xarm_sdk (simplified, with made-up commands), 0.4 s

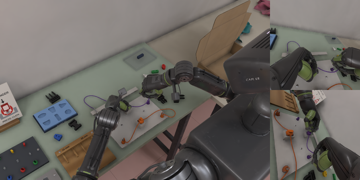R 441 -100 52, 12 -7 -99, 74 67 4, 0, tips 17 39 107, 19 51 108, 7 45 63, -10 43 56, -22 42 51. L 464 -4 52, -9 -80 -60, -99 -2 16, 0, tips 18 -40 106, 19 -50 107, 6 -45 63, -10 -43 56, -22 -41 51. Base. Camera -49 461 901, 48 -47 -74, -63 -77 8
right.set_servo_cartesian([440.5, -99.9, 52.2, 177.5, 7.9, 131.6])
right.set_gripper_position(0)
right.move_thumb(17.4, 39.3, 106.8)
right.move_index(19.2, 50.8, 108.2)
right.move_middle(6.9, 44.7, 62.7)
right.move_ring(-10.0, 43.1, 55.9)
right.move_little(-21.8, 42.1, 50.9)
left.set_servo_cartesian([464.3, -4.0, 51.6, 164.7, -51.5, -76.9])
left.set_gripper_position(0)
left.move_thumb(17.8, -40.3, 105.9)
left.move_index(19.4, -50.4, 107.0)
left.move_middle(6.4, -44.8, 62.8)
left.move_ring(-9.8, -43.2, 56.0)
left.move_little(-21.7, -41.5, 51.1)
base.move(0.0, 0.0, 0.0)

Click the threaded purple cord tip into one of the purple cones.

right.set_servo_cartesian([440.8, -100.0, 52.5, 177.4, 7.9, 131.6])
right.set_gripper_position(24)
right.move_thumb(17.3, 32.3, 106.8)
right.move_index(18.2, 61.4, 107.3)
right.move_middle(5.9, 43.7, 69.7)
right.move_ring(-9.9, 39.7, 63.3)
right.move_little(-20.9, 38.9, 57.1)
left.set_servo_cartesian([463.1, -4.6, 56.2, 164.5, -51.5, -76.8])
left.move_thumb(18.6, -47.4, 102.1)
left.move_index(20.2, -44.3, 103.3)
left.move_ring(-9.9, -43.4, 55.6)
left.move_little(-21.1, -41.3, 52.0)
base.move(0.0, 0.2, 0.0)
